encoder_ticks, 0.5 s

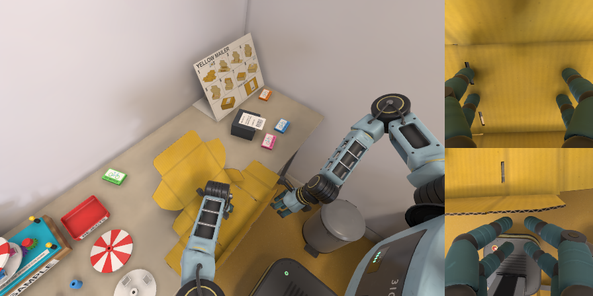R joints 93 53 -127 138 -139 60 11, 360 -140 814, 35 14 -93, 1 -99 -14, 13, tips 18 -15 131, 19 14 131, -19 14 131, -19 -14 131. L joints 86 15 -111 75 -87 67 -31, 507 48 795, 0 -1 -100, -2 -100 1, 103, tips 19 59 132, 19 -61 131, -19 -60 131, -19 58 131. Torso joints 670. Base. Camera 331 249 1595, 38 -46 -80, -75 -66 3
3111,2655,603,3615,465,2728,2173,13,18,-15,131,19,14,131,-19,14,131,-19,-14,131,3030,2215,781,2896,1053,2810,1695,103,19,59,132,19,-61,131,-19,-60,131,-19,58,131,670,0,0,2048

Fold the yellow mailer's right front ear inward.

3071,2842,662,3486,721,2474,1787,13,19,-15,131,19,15,131,-19,14,131,-19,-14,131,3014,2206,773,2882,1048,2801,1689,103,18,60,131,19,-59,132,-19,-59,131,-19,58,132,672,0,0,2048
